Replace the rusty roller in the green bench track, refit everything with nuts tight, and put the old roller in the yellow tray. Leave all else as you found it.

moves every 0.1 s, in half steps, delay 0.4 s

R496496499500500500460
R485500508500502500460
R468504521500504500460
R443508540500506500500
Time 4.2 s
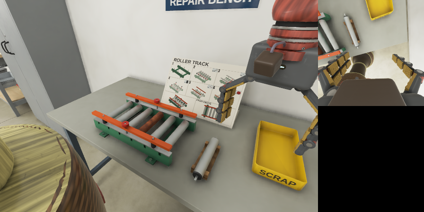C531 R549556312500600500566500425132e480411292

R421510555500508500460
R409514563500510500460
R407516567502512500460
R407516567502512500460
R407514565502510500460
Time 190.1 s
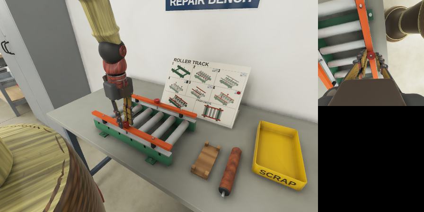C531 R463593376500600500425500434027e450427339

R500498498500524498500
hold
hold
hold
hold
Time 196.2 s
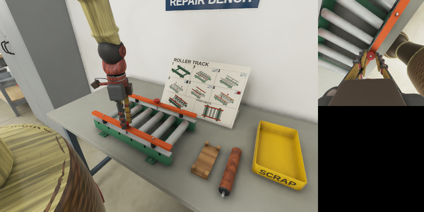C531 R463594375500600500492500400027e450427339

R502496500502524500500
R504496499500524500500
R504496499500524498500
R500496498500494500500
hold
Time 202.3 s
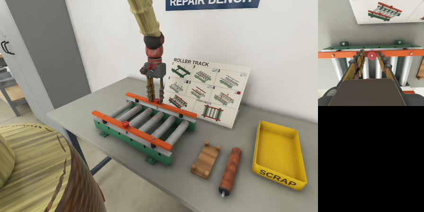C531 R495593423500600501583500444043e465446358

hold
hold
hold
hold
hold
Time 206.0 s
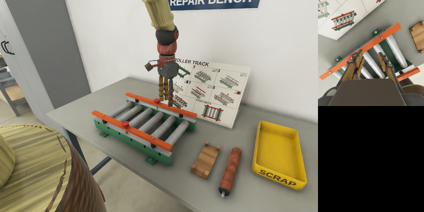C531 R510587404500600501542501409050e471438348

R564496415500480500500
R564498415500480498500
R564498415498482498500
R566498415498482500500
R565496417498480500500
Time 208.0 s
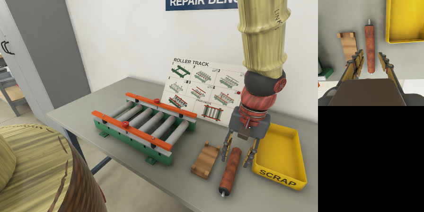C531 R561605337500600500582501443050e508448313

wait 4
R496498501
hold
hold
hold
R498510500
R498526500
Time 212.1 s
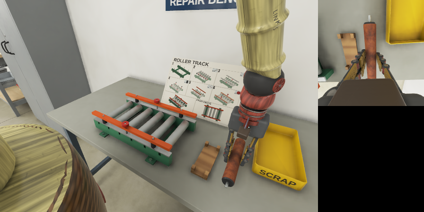C531 R562603338500600501582500443033e508449314

R592496536500498498500
R592494536
R589496538503498496500
R581498537503498496500
R570498531
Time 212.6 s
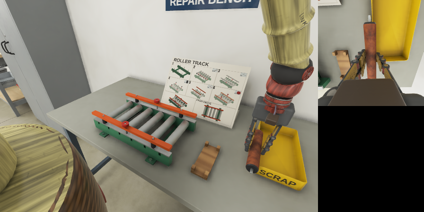C531 R585602347499600500583501444033e515458317

R551496522
R530494513
R511494506
R502494502
hold
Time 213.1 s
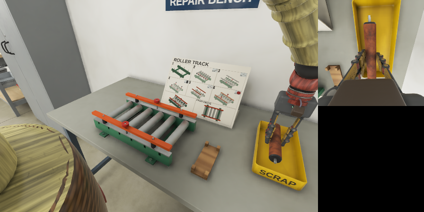C531 R609603356499600500584501446033e525479320

hold
hold
hold
hold
hold
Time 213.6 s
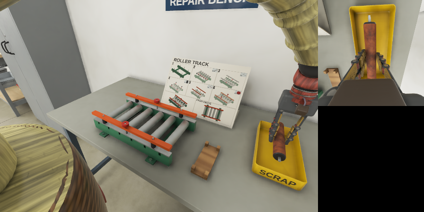C531 R611603357500600501584500446033e526481320

hold
R496508499
R496526501
R493540503500498500500
R495542503
R496534501
R494526501
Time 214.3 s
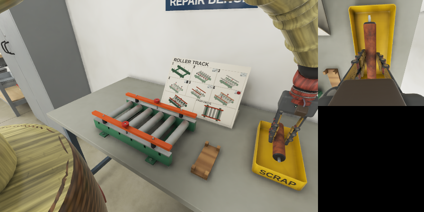C531 R611605357500600501584501446033e526482321

R496514501
R494510499
hold
R496498499500500500500
hold
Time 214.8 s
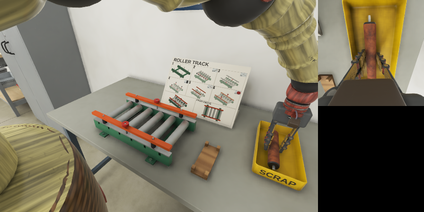C531 R611615358500600501584501446033e527491321

hold
R496498499498500500521
hold
R496498499500500500500
hold
hold
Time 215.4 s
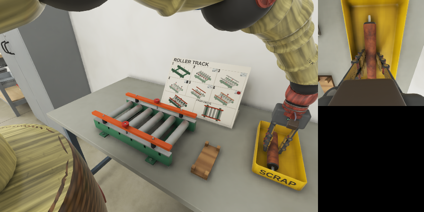C531 R611616358500600501584501446033e527493322

hold
hold
hold
R496492499
R492476499
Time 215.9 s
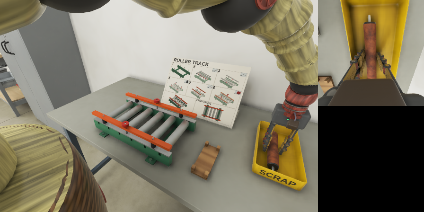C531 R611617358500600500584501446042e527493322

R488454496
R483424493
R474408488500500500535
R458404481
R445412473
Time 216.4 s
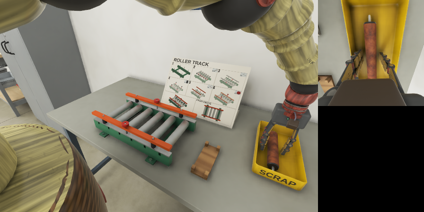C531 R610615358499600500584501446055e527491322

R441426473
R443438475
R456458481
R472472488
R485486494
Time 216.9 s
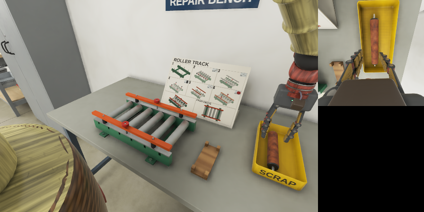C531 R602594354501600501584500446055e521465319

hold
hold
hold
hold
hold
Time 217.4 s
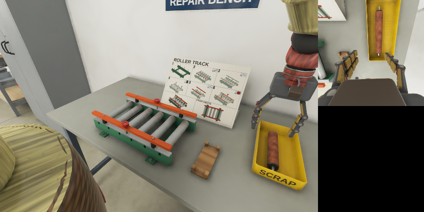C531 R593584350500600501584500446090e514452316

hold
hold
hold
hold
hold
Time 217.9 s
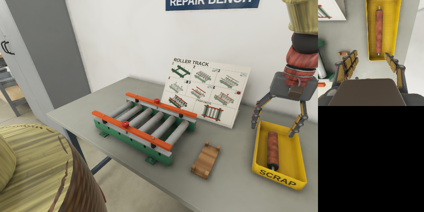C531 R593584350500600501584501446090e514452316

hold
hold
hold
hold
hold
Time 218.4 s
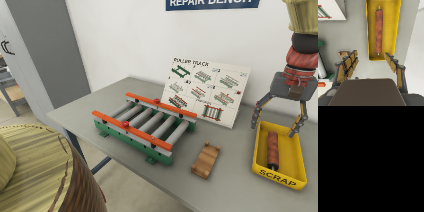C531 R593584350500600501584501446090e514452316

done
